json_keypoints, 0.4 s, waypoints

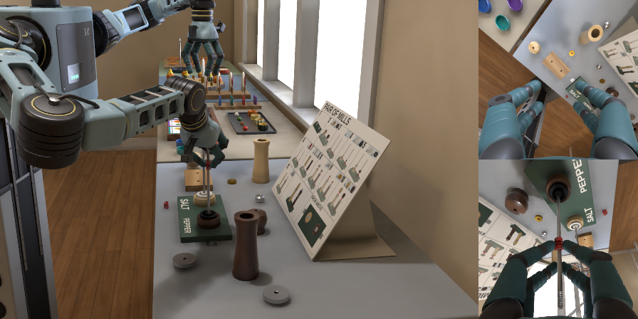R 425 -19 184, 13 63 -77, -98 21 0, 7, tips 18 -11 131, 19 13 131, -19 7 128, -19 -5 128. L 353 298 341, 0 0 -100, 85 -53 0, 49, tips 18 32 131, 19 -33 131, -19 -32 131, -19 32 131. Base. Camera 606 -1130 542, -10 95 -31, 99 11 1
{"right": {"points": [408.6, -94.8, 276.5, 438.1, -22.4, 184.4, 411.4, -16.6, 184.5], "thumb": [18.2, -10.8, 130.8], "index": [18.6, 12.8, 130.8], "middle": [-18.6, 7.0, 128.2], "ring": [-18.6, -5.1, 128.4]}, "left": {"points": [353.4, 298.5, 460.8, 382.7, 279.8, 340.8, 324.1, 316.7, 340.7], "thumb": [18.3, 32.4, 131.0], "index": [18.6, -33.0, 131.1], "middle": [-18.6, -31.9, 130.5], "ring": [-18.6, 32.2, 131.3]}, "base": [0.0, 0.0, 0.000]}

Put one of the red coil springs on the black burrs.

{"right": {"points": [407.3, -95.4, 199.2, 433.8, -22.1, 107.4, 414.3, -17.8, 107.4], "thumb": [18.2, -2.6, 127.6], "index": [18.6, -3.4, 123.9], "middle": [-18.6, 0.5, 125.4], "ring": [-18.6, 1.2, 125.6]}, "left": {"points": [353.4, 298.6, 460.7, 382.7, 279.9, 340.7, 324.1, 316.7, 340.6], "thumb": [18.3, 32.2, 131.0], "index": [18.6, -33.1, 131.0], "middle": [-18.6, -31.8, 130.6], "ring": [-18.6, 31.7, 130.7]}, "base": [0.0, -0.1, 0.000]}
